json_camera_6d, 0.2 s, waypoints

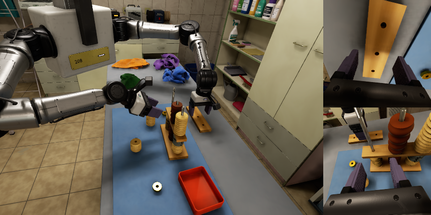R -23 4 679, 80 29 52, 29 57 -77, 52. L 184 19 855, -5 82 58, -97 9 -22, 74. Camera 553, 5 -81 -58
{"right": {"position": [-0.023, 0.004, 0.679], "rotation": [0.523, -0.768, -0.369, 0.292, 0.568, -0.769], "gripper": 0.052}, "left": {"position": [0.184, 0.019, 0.855], "rotation": [0.226, 0.572, -0.789, -0.973, 0.087, -0.216], "gripper": 0.074}}

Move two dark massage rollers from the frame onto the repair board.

{"right": {"position": [0.001, 0.017, 0.651], "rotation": [0.535, -0.741, -0.407, 0.199, 0.578, -0.791], "gripper": 0.052}, "left": {"position": [0.184, 0.019, 0.855], "rotation": [0.226, 0.572, -0.788, -0.973, 0.087, -0.216], "gripper": 0.074}}
